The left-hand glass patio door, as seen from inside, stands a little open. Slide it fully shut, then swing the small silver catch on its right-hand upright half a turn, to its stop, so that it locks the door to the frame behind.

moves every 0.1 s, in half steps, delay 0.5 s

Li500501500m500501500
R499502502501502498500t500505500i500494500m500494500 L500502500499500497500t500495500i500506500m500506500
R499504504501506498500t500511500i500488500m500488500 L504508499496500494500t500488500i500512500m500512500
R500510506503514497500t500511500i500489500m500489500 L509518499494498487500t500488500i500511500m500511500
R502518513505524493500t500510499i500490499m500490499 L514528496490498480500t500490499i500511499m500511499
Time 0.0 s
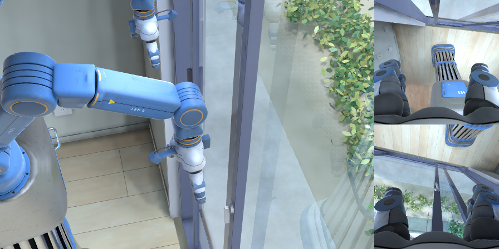C549 R499778450500600500464500593115t500428616i515570617m485570617e428694436 L470786567500600500536500407115t500572616i515429617m485429617e400699569

R501524515506528489500t500510499i500490499m500490499 L518534498486498474500t500490499i500511499m500511499
R501524515508528490500t500511500i500489500m500489500 L520534498486496472500t500489500i500511500m500511500
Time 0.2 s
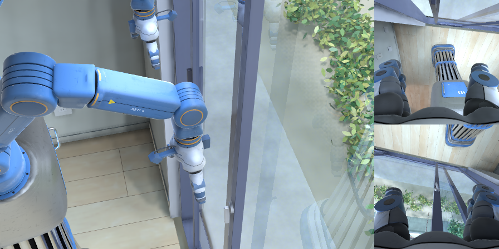C549 R499778451500600500465500594115t500429616i515569618m485569618e428694436 L470786567501600500536499407115t500571616i515432618m485432618e400699569

R503524516507530492500t500511500i500488500m500488500 L518534498488494473500t500488500i500512500m500512500
R503524516507530492500t500512500i500488500m500488500 L517534495488494473500t500488500i500512500m500512500
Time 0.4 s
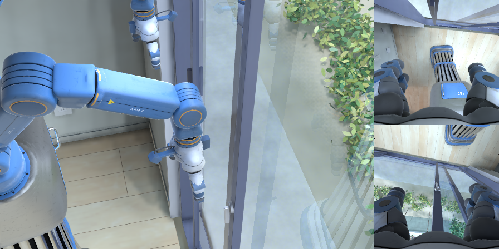C549 R499779451501600501469499595101t500437617i515560618m485560618e428694436 L471788567505600497536496407100t500562617i515440618m485440618e400699570

R501524515510528491500t500511500i500488500m500488500 L518534496488494473500t500488500i500512500m500512500
R501522515510528491500t500511500i500488500m500488500 L518534498490494473500t500488500i500512500m500512500
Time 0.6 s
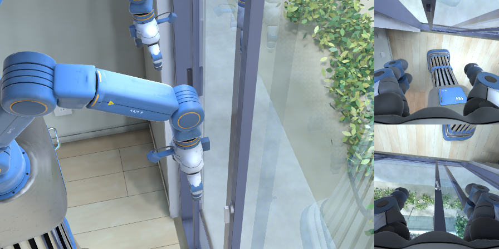C549 R499782453505600503480498598090t500443616i515555618m485555618e428694437 L474792567514599492536487408089t500557616i515446617m485446617e399700572

R501522515509528493500t500512500i500488500m500488500 L516534497492492474500t500488500i500512500m500512500
R502524518511528493500t500512500i500487500m500487500 L517534495494492475500t500488500i500512500m500512500
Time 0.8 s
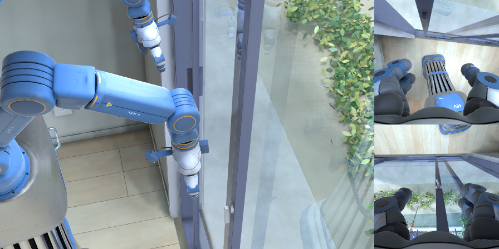C549 R499785455509599505491496600077t500449616i515549618m485549618e428694437 L476796567525596488536479409076t500550616i515452617m485452617e398700575

R503524516511530493500t500504500i500498500m500498500 L516534497496492475500t500487500i500512500m500512500
R502524513511530493500t500507498i500494498m500494498 L516532497498490476500t500496499i500502499m500502499
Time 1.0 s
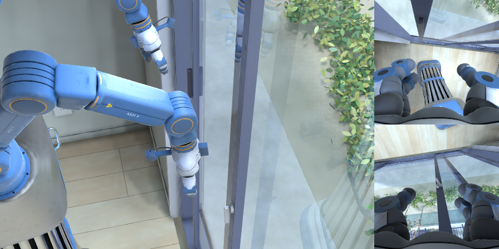C549 R500788457513599507502493600064t500456616i515542618m485542618e428694437 L478800566535592484536472411062t500544616i515459617m485459617e398702578

R501522515513528494500t500504500i500496500m500496500 L514530496500490475500t500490496i500508497m500508497
R501522515513528494500t500505499i500496499m500496499 L514530496502490475500t500495500i500505500m500505500
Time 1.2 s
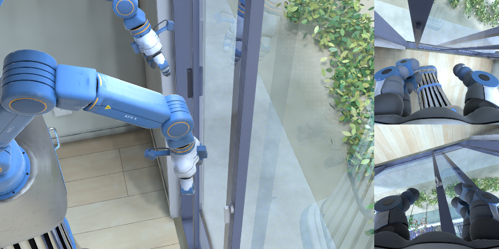C549 R500790458517598508513489599051t500462616i515536618m485536618e428694438 L480804566544588483535465413049t500537616i515465618m485465618e398704580

R501524515513530492500t500511496i500491497m500491497 L512528496505488479500i500503501m500503501
R503524516513530492500t500502500i500498500m500498500 L512528496507486479500i500503501m500503501
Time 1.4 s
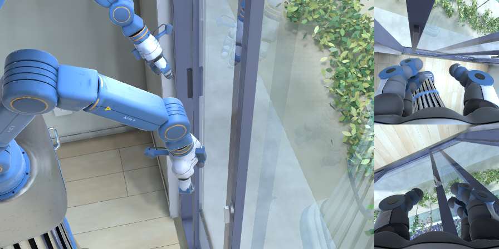C549 R500793460520597510524485596040t500467616i515530618m485530618e429694438 L482808566553583483535461415036t500530616i515471618m485471618e400707582

R503522516513528494500t500507497i500494498m500494498 L512526496510486478500t500495498i500505498m500505498e543520466
R501522515515528494500t500497501i500503501m500503501 L511526498512486479500t500488493i500510495m500510495e545522463
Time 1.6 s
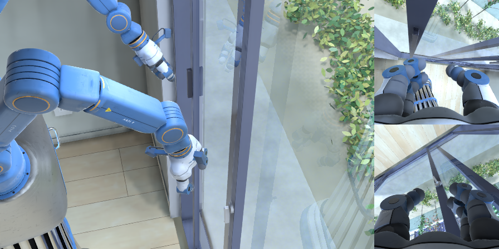C549 R501795462524596513534480592036t500470616i515528617m485528617e430694439 L483811565561578485534457416030t500527615i515474617m485474617e402709582

R500522517515530494500t500497501i500502501m500502501 L510524495515486482500t500501500i500501500m500501500
R501522515515530494500t500496502 L508522494517484482500i500498502m500498502
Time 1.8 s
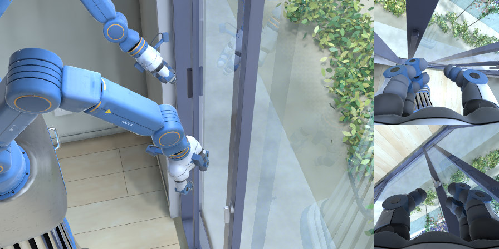C549 R501798464528595514543474586030t500474615i515526616m485526616e430694440 L485815565568573489534456417024t500523615i515477617m485477617e406711581

R501522515517528493500 L508520496519484483500
R501522515517528493500 L508520496522484486500
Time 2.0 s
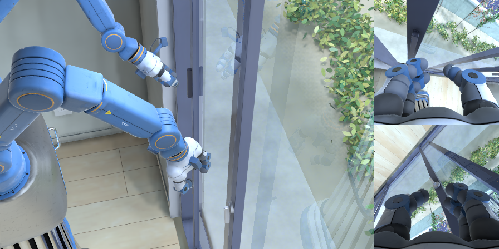C549 R501801465532593516552469580025t500476614i515524616m485524616e432695441 L486818564574567495535456417021t500522616i515478617m485478617e410713577

R501522515517528493500 L506518494524484487500
R503522516517528493500 L504518495525484488500
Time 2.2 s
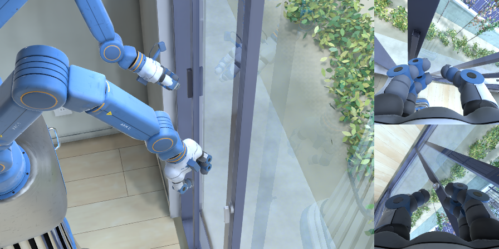C549 R501803467536592517560463571027t500475614i515524616m485524616e433695443 L487821564579562502536457417011t500516613i515483615m485483615e415716573

R501522515519528494500 L504516495529484491500
R501522515519528494500 L506514496530482491500
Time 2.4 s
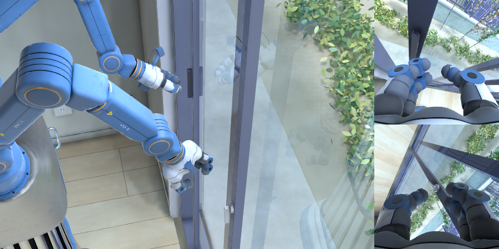C549 R502806469540590519566457562029t500474615i515525617m485525617e434696444 L488823564582556511539461417019t500521615i515480617m485480617e420720568

R501522515519528494500 L504514495532482492500
R500522517519526494500 L503514492532484492500
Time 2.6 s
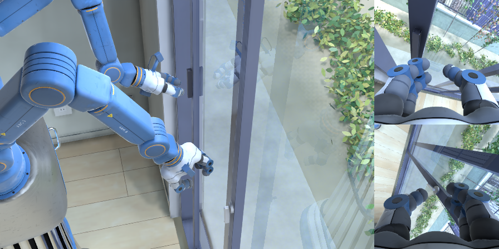C549 R502809471545587520571452551030t500473616i515525617m485525617e436697446 L489825563584551521542466416021t500523615i515479617m485479617e424723562

R501520515519524494500 L502512494530486491500
R500516513518522496500 L501510496530488493500
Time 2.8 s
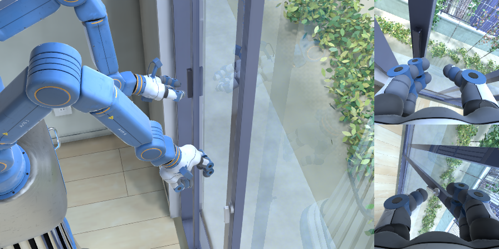C549 R502811473549585521575447539030t500473616i515525617m485525617e438699447 L489827563584545531546474415021t500523616i515479618m485479618e428728556

R499512510514516496500 L499508496523490495500
R500508506508510496500 L499504496514494496500
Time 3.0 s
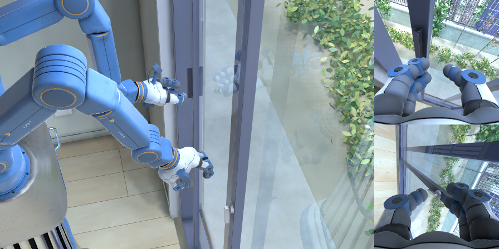C549 R502814474553582521577443527030t500473616i515525617m485525617e441701447 L490829562583538542551483416021t500523616i515479618m485479618e432733549

R499504504505506498500 L500502500507498498500
hold
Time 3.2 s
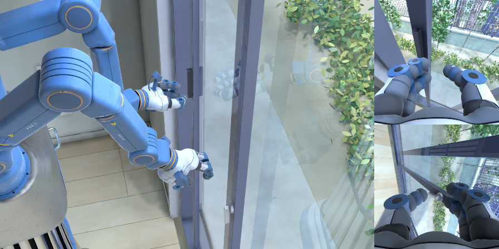C549 R503816476557579522578440515030t500473616i515525617m485525617e443703447 L490830561581530550555491417021t500523616i515479618m485479618e434738543

hold
R500498500 L500498500500498500500i500501500m500501500
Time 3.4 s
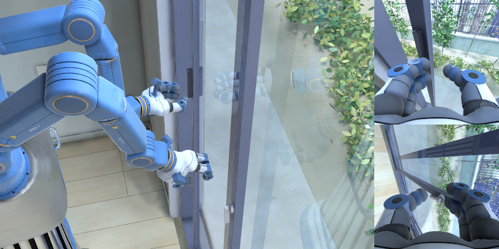C549 R503818477560577522578438506030t500473616i515525617m485525617e445705447 L490831561580523556558498419021t500523616i515479618m485479618e435743539

R499502502503504499500 L509500503503498499500t500496500i500505500m500505500
R501506504507508498500 L520504509503496497500
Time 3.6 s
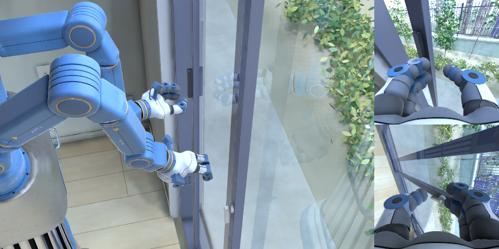C549 R503818478561576522578437503030t500473616i515525617m485525617e446705447 L491832561579521557559500419021t500523616i515479618m485479618e436744538

R501512509514514496500 L533510516505494493500t500496501i500506500m500506500e506532489
R501518515520522492500 L540512518508492490500t500496500i500507501m500507501e506542487
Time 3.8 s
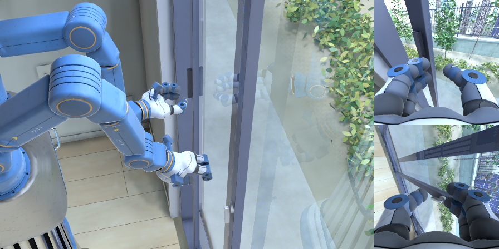C549 R503818478561576522578437503030t500473616i515525617m485525617e446706447 L491832561579521557559500419021t500523616i515479618m485479618e436744538

R501522515523524493500 L534510518510490489500t500495500i500507502m500507502e506546496
R501520515525524494500 L524506523510490489500t500494500i500508501m500508501
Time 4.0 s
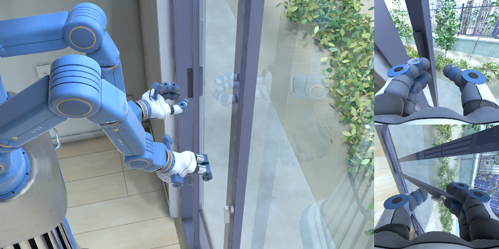C549 R503818478562576522577437501030t500473616i515525617m485525617e446706447 L491832561579520558559500420019t500522616i515480618m485480618e436745538

R499518515524524491500 L510504527510490489500t500495500i500507499m500507499
R499520516525522490500 L500500530510492489500t500496501i500507498m500507498
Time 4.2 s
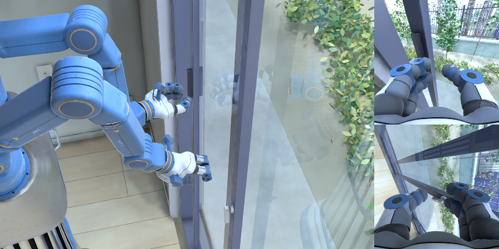C549 R503820479564574523576436494030t500473616i515525617m485525617e448708446 L495833563578517560561500421014t500520616i515483618m485483618e436748537

R500522517527520490500 L497500533507494492500t500497501
R501520515528520493500 L496500535504496495500t500500499i500500501m500501500
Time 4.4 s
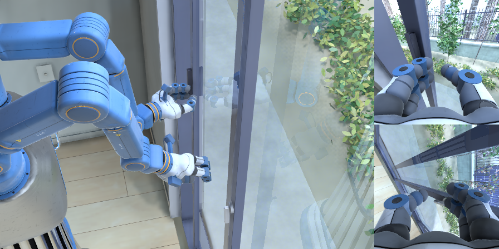C549 R503822481568570523574435482030t500473616i515525617m485525617e451712446 L499834565576511564564500423009t500517616i515486620m485486620e437753537

R500518517526520492500 L495500551t500493495i500504498m500504498
R500520519527520490500 L490498573t500496499i500497501m500498501
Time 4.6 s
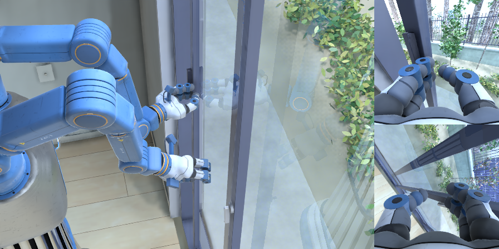C549 R503824482572566523569435469030t500473616i515525617m485525617e454716446 L500835568574506567567500426000t500512615i515490620m485490620e437758537

R501520522527520490500 L486498595500496500500t500487494i500501499m500502499
R500520523529518491500 L483500610t500489495i500498502m500498502
